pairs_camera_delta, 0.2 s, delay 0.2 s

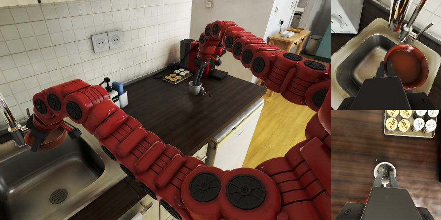R 167 -157 1075, -16 72 67, 69 -41 59, 18. L -407 114 625, -57 59 57, 6 -67 74, 7. Camera 1459, 1 -82 -57

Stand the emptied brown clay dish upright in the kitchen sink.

R: position x=+11 y=-11 z=-4 rotation rx=+0.4 ry=+13.2 rz=+9.3 grip=-13 | L: position x=+0 y=-1 z=-1 rotation rx=+0.2 ry=-0.1 rz=+0.0 grip=-7
